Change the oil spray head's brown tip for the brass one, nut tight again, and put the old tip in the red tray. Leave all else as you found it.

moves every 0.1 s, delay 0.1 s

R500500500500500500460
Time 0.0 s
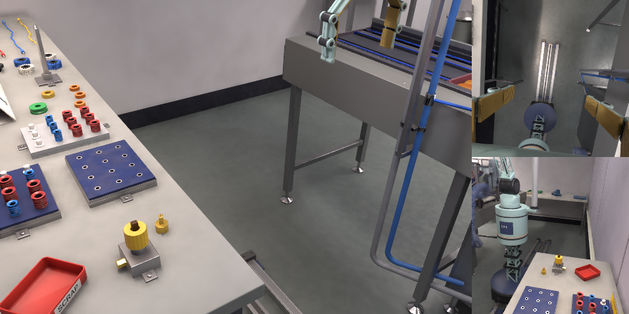C532 R569582488500600500584500554176e609416413

R496501497500503500460
R490502492500508500460
R480504483500514500460
R469505474500519500460
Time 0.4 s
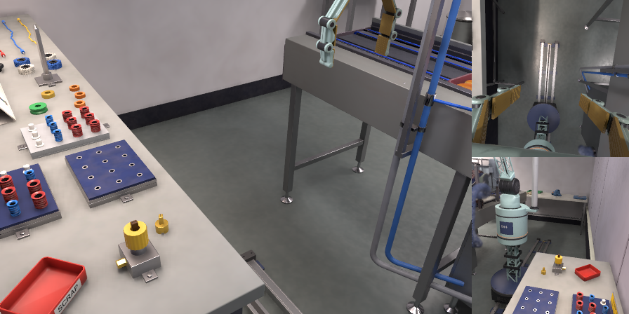C532 R566583486500600500588500547146e608416412

R461507468500521500460
R458508466500521500460
R458508465499521501460
R458508465499522502464
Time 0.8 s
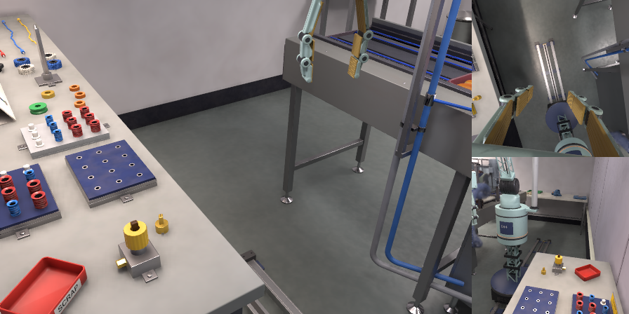C532 R547586470501600501599499513081e597417405

R458508465499522502500
R458508465499521501500
R458508465499521501500
R458508465499522502500
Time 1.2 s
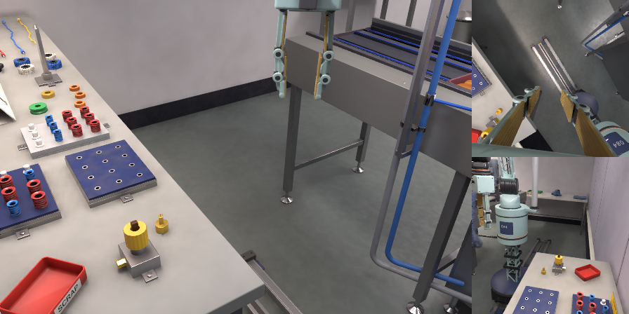C532 R531589457502600501599498483060e589418401

R458508465499522502500
R457508465499521502500
R457508465499521502500
R458508465499522502500
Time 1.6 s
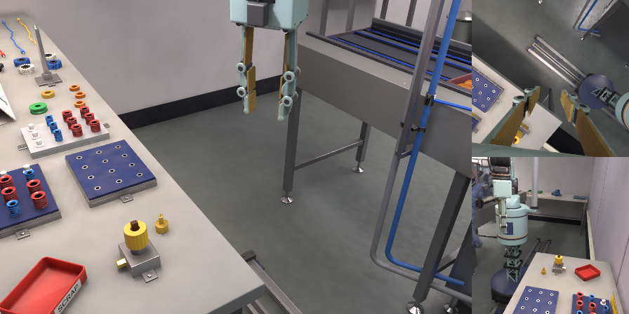C532 R513593441502600502588499452060e577421395

R458508466498522502500
R458508466498521502500
R458508466499521502500
R457508465499522502500
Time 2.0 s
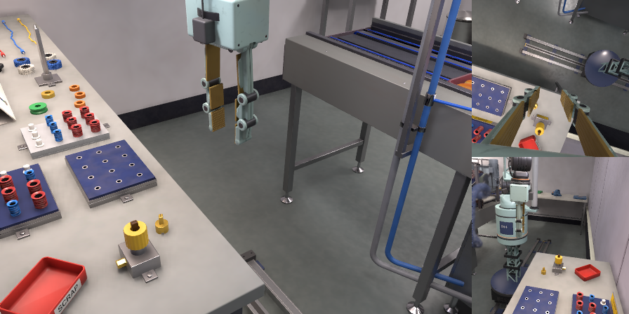C532 R495596426502600501567499426060e566425388

R458508465499522502500
R458509465499522502500
R457509465499521502500
R458510466499521502500
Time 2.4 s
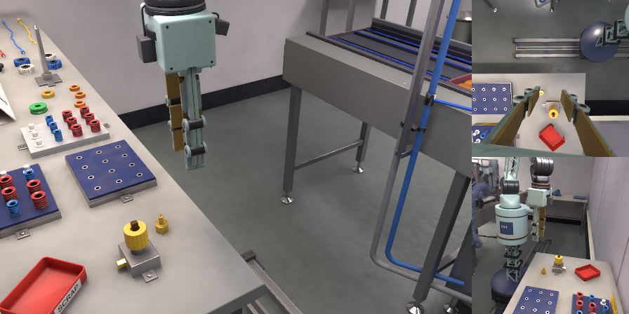C532 R474600409502600501535500406060e551432379

R460512468499521502500
R463515470499521502500
R470518476499518502500
R478520483500512502500
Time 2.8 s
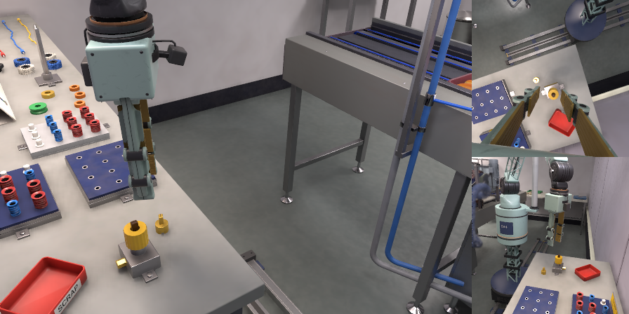C532 R458607396502600500504500400060e539440373

R487518490500506502500
R494513496499502502500
R500507500
R500503501
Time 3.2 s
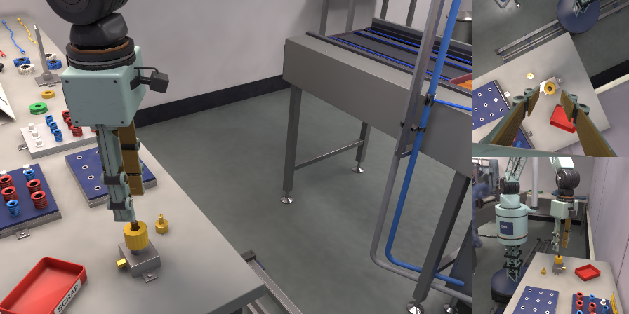C532 R455612393501600500499500400060e535444372

hold
hold
hold
hold
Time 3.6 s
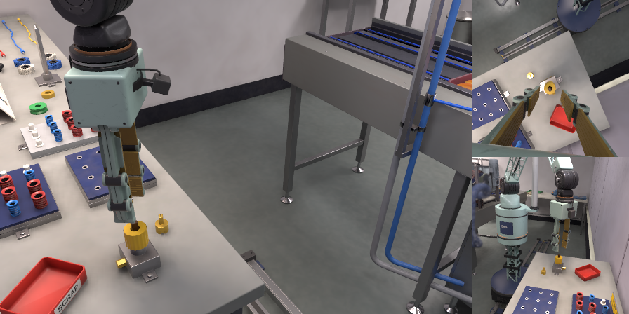C532 R455613393500600500499500400060e535444373

hold
R500509501
R501519501
R500528501
R500530500
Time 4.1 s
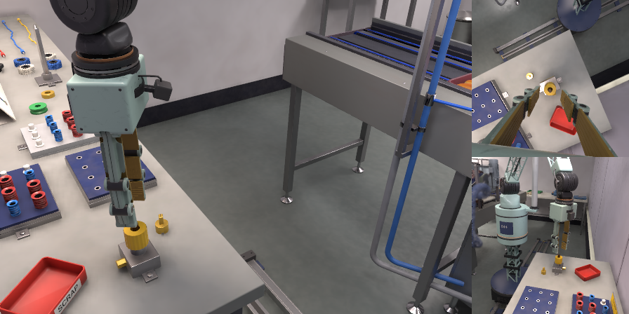C532 R455617394500600500499500400060e533446373

R500527500
R500521500
R501513500
R500508500
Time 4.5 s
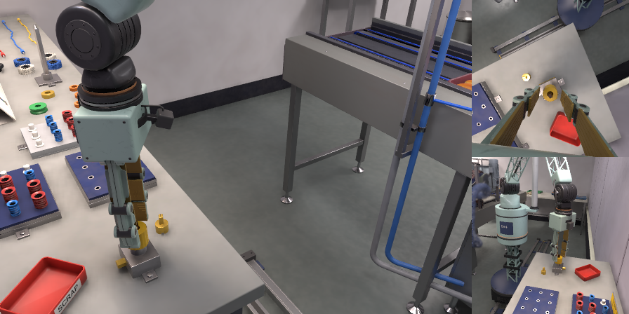C532 R455629394501600500499500400060e527453375

R500504500
hold
hold
R501500500500500500460
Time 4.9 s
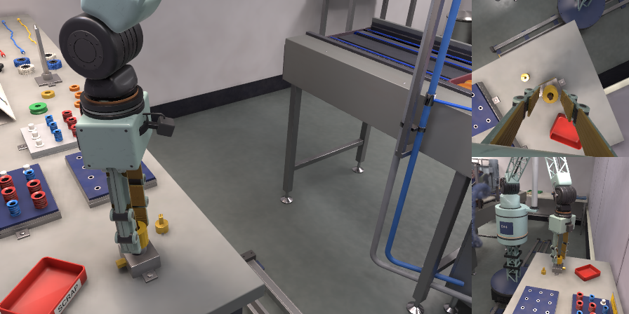C532 R455631394500600500499500400060e526454375

R500500500500500500460
R500500500500500500460
R500500500500500500460
R500500500500500500490
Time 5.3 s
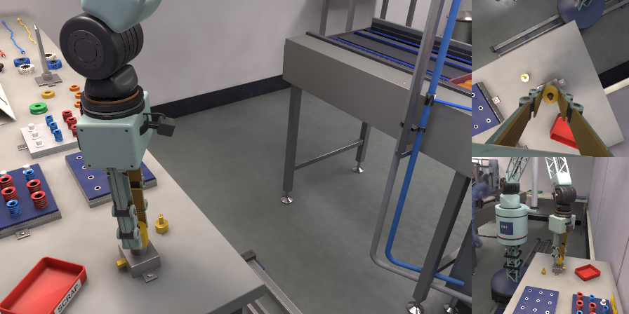C532 R455631394500600500499500400040e526454375

R500500500500500500490
R500500500500500500490
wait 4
R500500500500483500500
R500500500500465500500
R500500500500459500500
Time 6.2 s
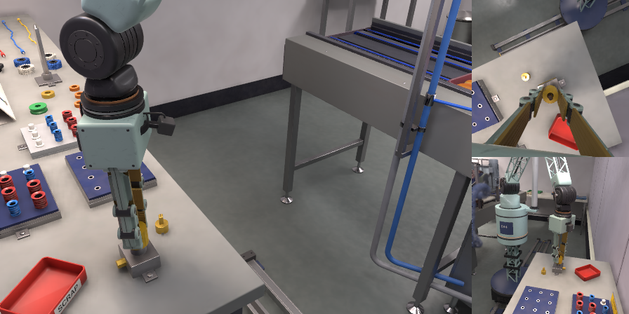C532 R455631394500600500517500401039e526454375

R500500500500460500500
R500500500500460500500
R500500500500459500500
R500500500500459500500
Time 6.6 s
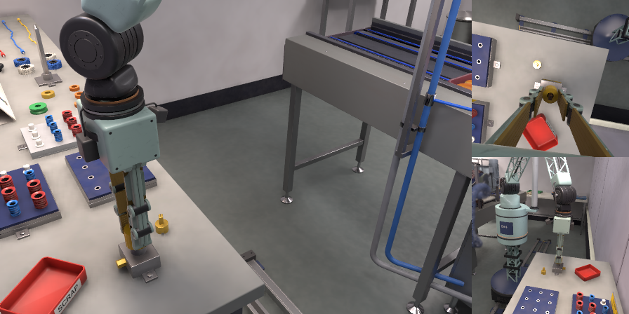C532 R455630394500600500571500430039e526454375

R500500500500459500500
R500500500500459500500
R500500500500460500500
R500500500500460500500
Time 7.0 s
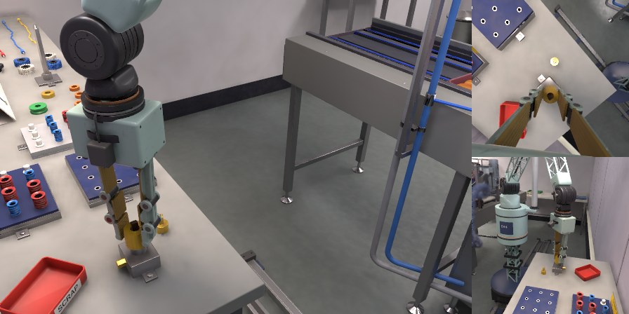C532 R455630394500600500599500485039e526454375

R500500500500459500500
R499500500500459500500
R499500500500460500500
R499501500500459500500
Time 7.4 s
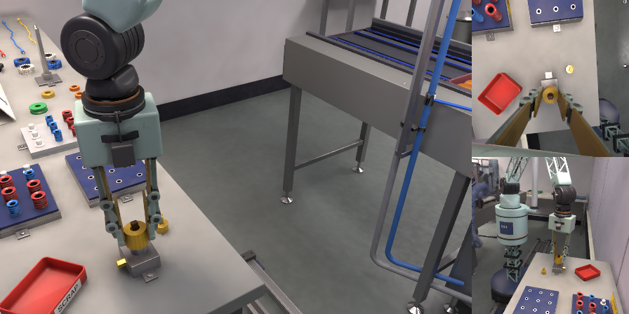C532 R455630394500600500589500545039e526453375

R499501500500459500500
R499501500500460500500
R499501500500459500500
R499501500500459500500
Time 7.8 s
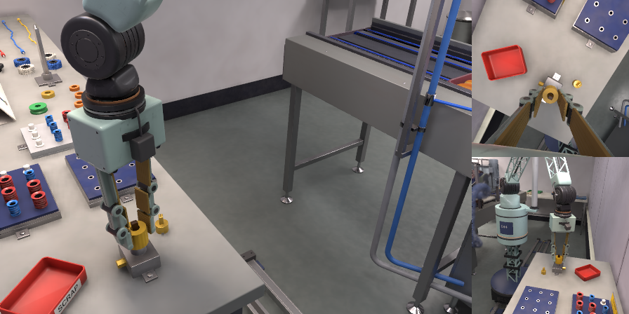C532 R455630394500600500546500589039e526453375

R499501500500460500500
R499501500500460500500
R499501500500459500500
R499501500500459500500
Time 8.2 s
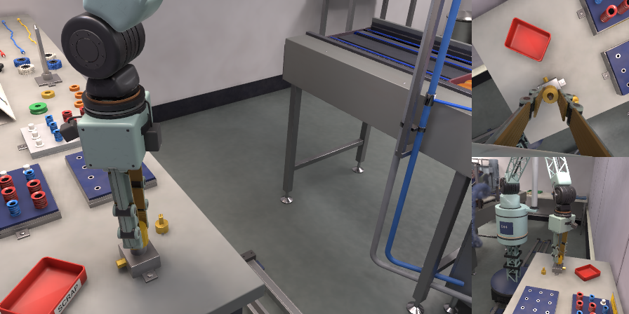C532 R455630394500600500485500599039e526453375

R499501500500460500500
R499501499500459500500
R499501499500459500500
R499501499500460500500
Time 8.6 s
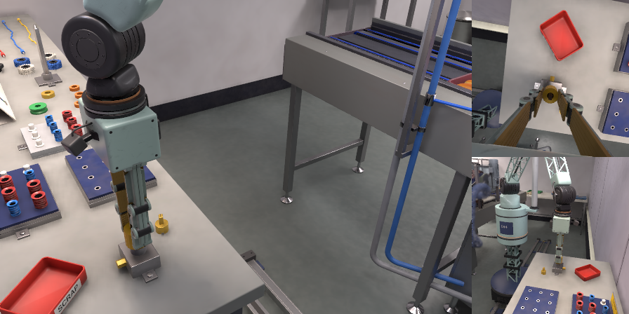C532 R455630394500600500436500577039e527453375

R499501499500460500500
R499501499500459500500
R499501499500459500500
R499501499500460500500
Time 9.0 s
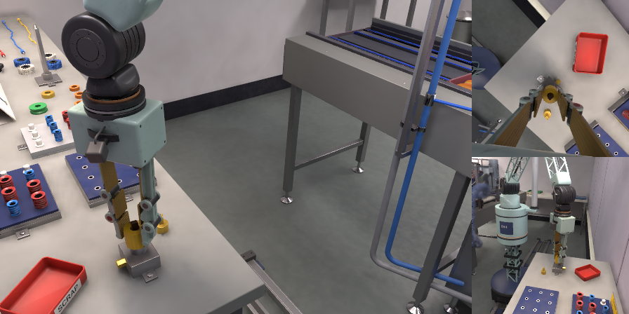C532 R455630394500600500402500517039e527453375

R499501499500460500500
R499501499500460500500
R500502499500467500500
R500502499500483500500
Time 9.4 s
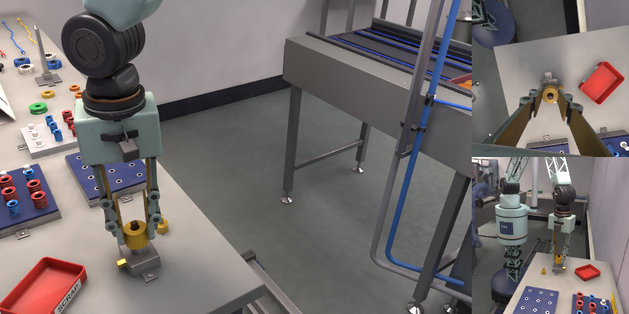C532 R455630394500600500409500458039e527453375

hold
hold
R500502499500502500512
R500502499500507500500
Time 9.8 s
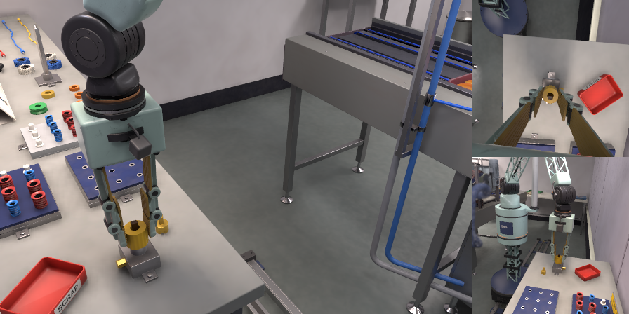C532 R455630394500600500413500451039e527453375

R500502499500521500500
R500502499500534500500
R500500500500540500500
R500500501500541500500
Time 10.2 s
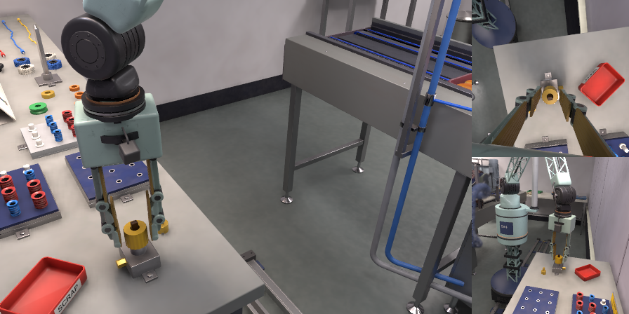C532 R455631393500600500403500478052e526454375

R500500500500541499500
R500500500500541500500
R500500500500541500500
R501500500500541500500
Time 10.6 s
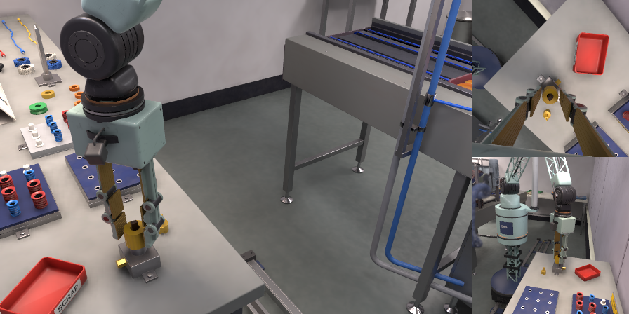C532 R455631394500600500411500546052e526454375

R500501500500540500500
R500501500500540500500
R500500500500541500500
R500500500500541500500
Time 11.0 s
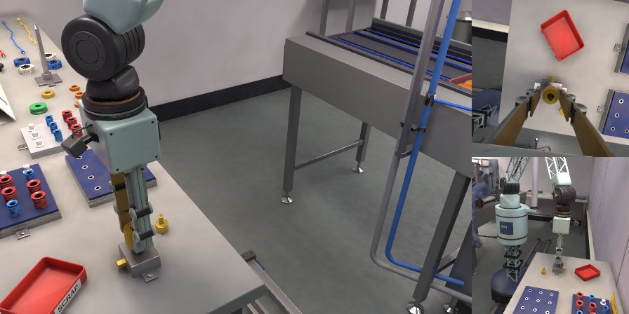C532 R455631394500600500448500586052e526454375

R500500500500540500500
R500500500500540500500
R500500500500540500500
R500500500500540500500
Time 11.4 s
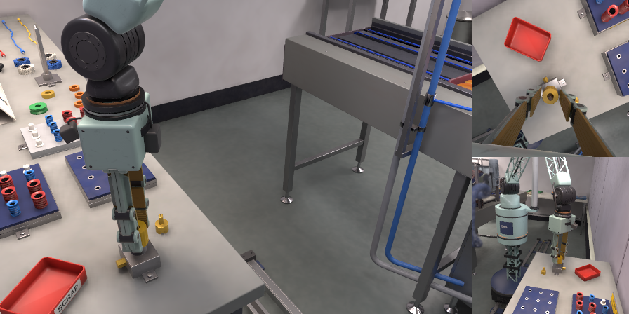C532 R455631394500600500508500600052e526454375

R500500500500541500500
R500500500500541500500
R500500500500540500500
R500500500500541500500
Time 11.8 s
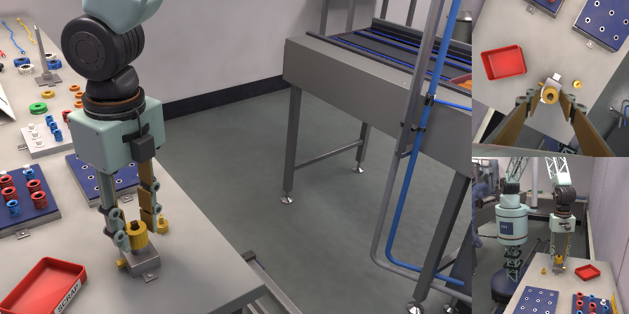C532 R455631394500600500565500576052e526454375

R500500500500541500500
R500500500500541500500
R500500500500540500500
R500500500500540500500
